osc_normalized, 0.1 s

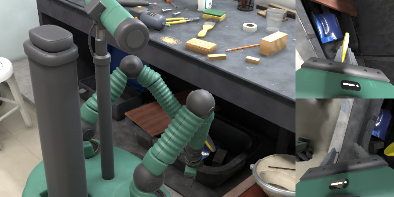R 400 -94 249, 28 28 -92, 77 51 39, 69. L 569 -6 350, 73 20 -66, 65 -50 57, 16. Base. Camera -719 -1060 1508, 58 64 -51, 74 -67 0

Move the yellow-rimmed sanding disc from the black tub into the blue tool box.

[0.000, 0.000, 0.000, 0.000, 0.000, 0.000, -0.26, 0.000, 0.000, 0.000, 0.000, 0.000, 0.000, 0.84, 0.002, 0.075, 0.000]
